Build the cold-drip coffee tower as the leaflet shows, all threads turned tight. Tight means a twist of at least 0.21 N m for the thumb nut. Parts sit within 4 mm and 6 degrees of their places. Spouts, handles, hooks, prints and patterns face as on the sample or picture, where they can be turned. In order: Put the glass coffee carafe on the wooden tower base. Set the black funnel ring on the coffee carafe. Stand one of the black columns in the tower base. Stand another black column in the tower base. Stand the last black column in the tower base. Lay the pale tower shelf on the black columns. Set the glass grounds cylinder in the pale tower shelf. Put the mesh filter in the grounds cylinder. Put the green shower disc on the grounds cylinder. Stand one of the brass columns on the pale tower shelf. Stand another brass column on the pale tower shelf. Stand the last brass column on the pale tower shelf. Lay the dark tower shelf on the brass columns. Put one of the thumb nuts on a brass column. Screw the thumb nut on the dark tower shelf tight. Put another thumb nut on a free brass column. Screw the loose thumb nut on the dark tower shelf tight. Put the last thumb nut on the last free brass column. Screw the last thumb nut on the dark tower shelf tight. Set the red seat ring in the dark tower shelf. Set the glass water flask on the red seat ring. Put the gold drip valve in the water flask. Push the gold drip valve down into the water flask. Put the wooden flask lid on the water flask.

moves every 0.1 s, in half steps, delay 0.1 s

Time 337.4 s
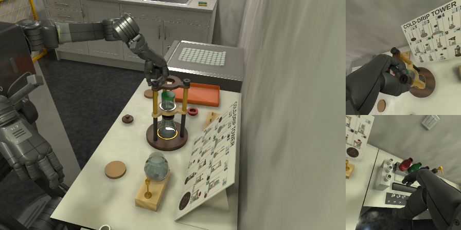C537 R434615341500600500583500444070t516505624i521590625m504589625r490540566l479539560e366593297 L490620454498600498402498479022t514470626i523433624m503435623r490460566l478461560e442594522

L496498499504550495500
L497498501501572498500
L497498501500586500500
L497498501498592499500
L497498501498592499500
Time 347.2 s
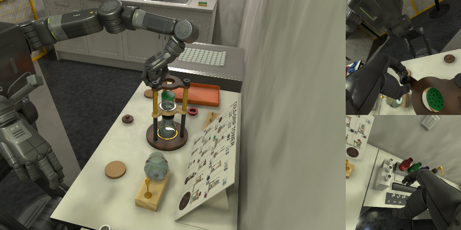C537 R434615341500600500583500444070t516505624i521590625m504589625r490540566l479539560e366593297 L491620455500600500597500522021t516471624i524436625m507434625r489457556l478458551e449572491

L498496499500494500500t501500500i500501500m500501500
L498496499500470500500t500501500i500499500m500499500
L498498499500440500500t500502500i500498500m500498500e491490552
L497498501499412502500t500502500i500498500m500498500
L497498503499396502500t500503500i499498500m500497500e474508612
L497498503500390500500i499498500
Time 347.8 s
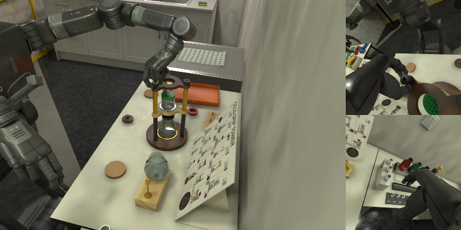C537 R434615341500600500583500444070t516505624i521590625m504589625r490540566l479539560e366593297 L491620454500600501576499565027t516474624i524433625m507432625r489457556l478458551e445571508

L497496503498388499500i500497500r500500501l500500501
L496494500498388499500t499502500m500499500r500500503l500501504e444482599
L496496500498390499500i500498500m500499500r500501503l500501503
L496496499498398499500t499502500r500502506l501502505e449464556
L499498497498404499500r500500504l500500503
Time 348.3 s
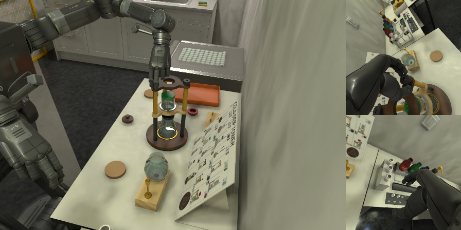C537 R434615341500600500583500444070t516505624i521590625m504589625r490540566l479539560e366593297 L491620455500600501487499599033t515476624i524429625m507429625r490458559l478459554e432566531

L499498497498414499500r500500504l500499503e465446513
L498498499498420499500l501500502
L498496499500424500500r500500502l501500502e475424476
L498496499500426500500r500500502e483430464
L498496499500428500500l500501501e494458470
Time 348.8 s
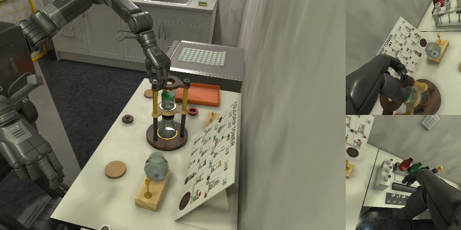C537 R434615341500600500583500444070t516505624i521590625m504589625r490540566l479539560e366593297 L491620455500600500423500564034t515477624i523429625m507429625r490459564l478460558e425550529

L497498501500428500500r500501501e508488477
L499498502500420500500e522506476
L500498500500406500500r500501501l501500501e539520463
L500498500500392500500e553532449
L500498500500388500500e554524428
